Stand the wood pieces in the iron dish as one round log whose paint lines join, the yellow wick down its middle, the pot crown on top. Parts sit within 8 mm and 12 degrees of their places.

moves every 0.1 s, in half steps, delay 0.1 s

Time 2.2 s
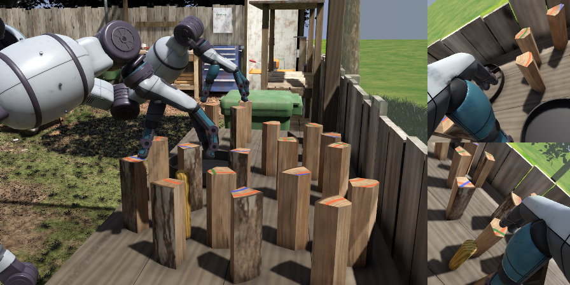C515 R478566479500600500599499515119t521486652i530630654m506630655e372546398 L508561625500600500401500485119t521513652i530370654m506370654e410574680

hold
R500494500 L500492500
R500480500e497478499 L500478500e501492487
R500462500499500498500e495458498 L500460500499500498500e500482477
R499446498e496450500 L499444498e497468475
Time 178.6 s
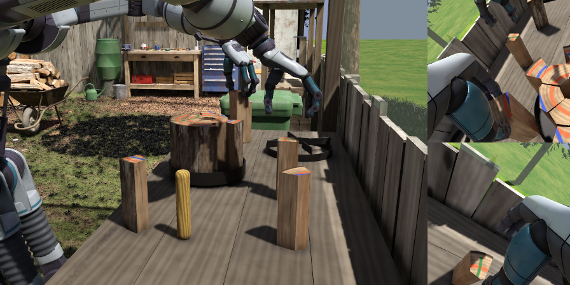C515 R550557551500600500598500482092t521502653i530614655m506615654e462473462 L521556626502600502435500576044t521476653i529412655m505410655e418477716

L498516448501530502500e539516473
L498524460501518502500e529516481
L501522478e515508490
L498514494e505504496
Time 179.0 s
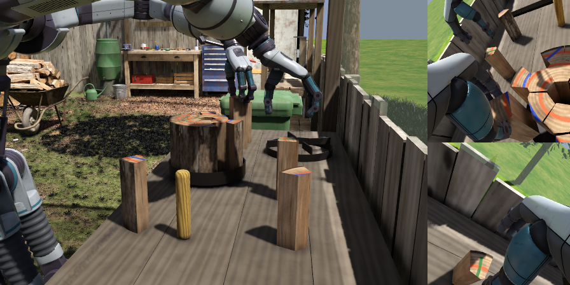C515 R551557551500600500598500482092t521502653i530614655m506615654e461473462 L520559617502600503454499589044t521476653i529412655m506410655e426480711

L498502501e498502501
Le496498501
hold
hold
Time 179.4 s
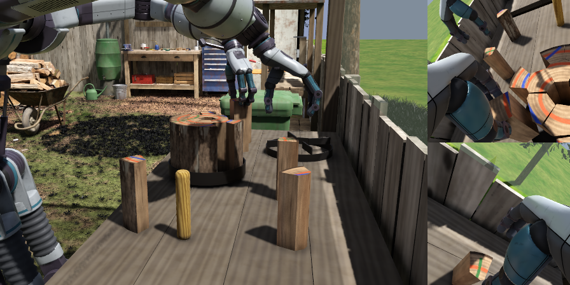C515 R550557551500600500598500482092t521502653i530614655m506615654e461472462 L520561616502600503454499589044t521476653i529412655m506410655e427480710

hold
L502496499
L502496499
hold
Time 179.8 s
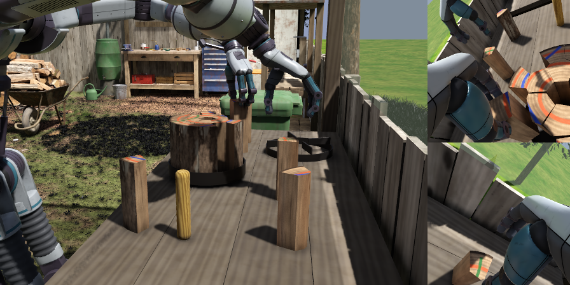C515 R551557551500600500598500482092t521502653i530614655m506615654e461473462 L520561616502600503454499589044t521476653i529412655m506410655e427481710

hold
hold
L500500500499500503500
L500502500498498505500
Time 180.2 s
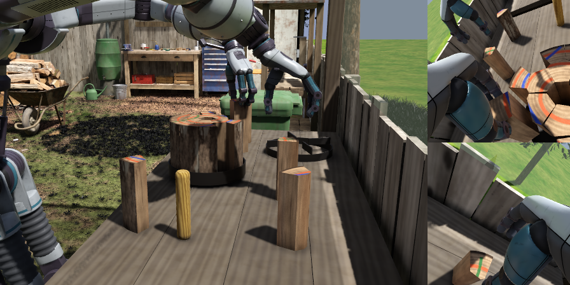C515 R550557551500600500598500482092t521502653i530614655m506615654e461473462 L521561616502600502454499589044t521476653i529412655m506410655e427480710

L497504499498498505500
L490506497
L483506496499500503500
L481506494
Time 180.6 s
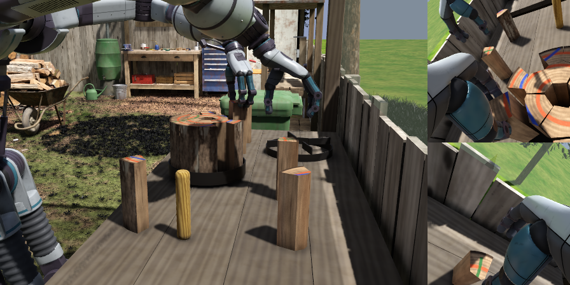C515 R551557551500600500598500482092t521502653i530614655m506615654e461473462 L520562615499600501453499588044t521476653i529412655m506410655e427482710

L486506497
L493506498
L496510500
L497512499e502498499
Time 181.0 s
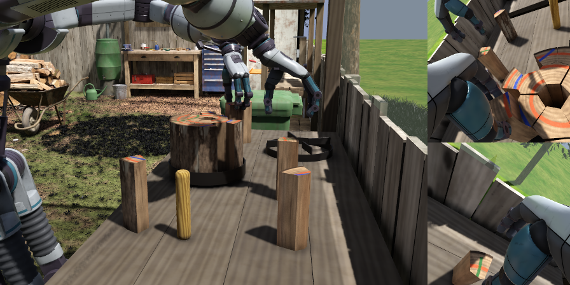C515 R550557551500600500598500482092t521502653i530614655m506615654e461472462 L517564615498600501453499588044t521476653i529412655m506410654e426482711

L497516499501500497500e502498499
L496516500500500496500e498500501
L494522500500500496500
L496526500
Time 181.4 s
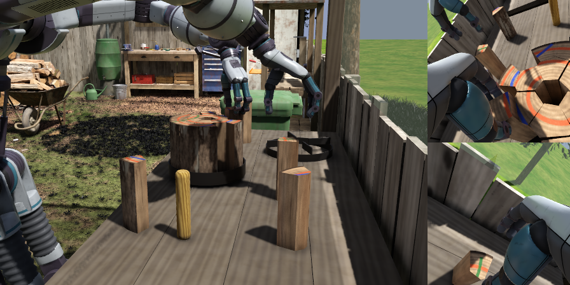C515 R551557551500600500598500482092t521502653i530614655m506615654e461473462 L516569615500600501453499588044t521476653i529412655m506410654e426482711

L496528500
L500520500t502465490
L502512499501500497500
L500508500
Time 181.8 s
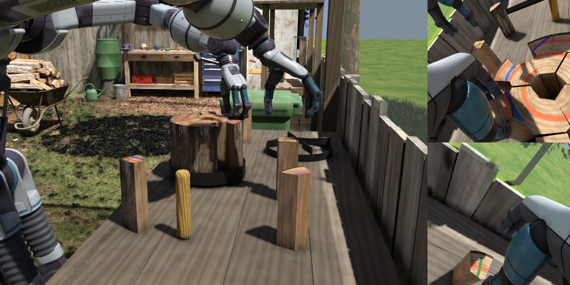C515 R551557551500600500598500482092t521502653i530614655m506615654e461473462 L516574615501600502453499588044t521476653i529412655m506410654e427485711

L498502501500500500500
L498498501
hold
hold
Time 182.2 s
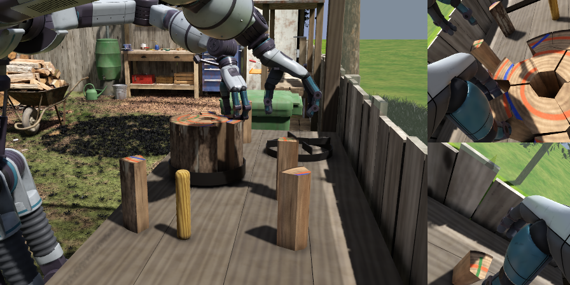C515 R550557551500600500598500482092t521502653i530614655m506615654e461472462 L516575615502600502453499588044t521476653i529412655m506410654e427485711

hold
hold
hold
L497498499
hold
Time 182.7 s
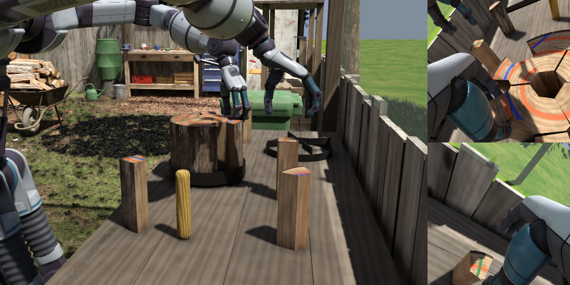C515 R550557551500600500598500482092t521502653i530614655m506615654e461472462 L516575615502600502453499588044t521476653i529412655m506410654e427485711

L498498501
hold
hold
Lt495509499i500488500m500490500
Lt494515499m500488500
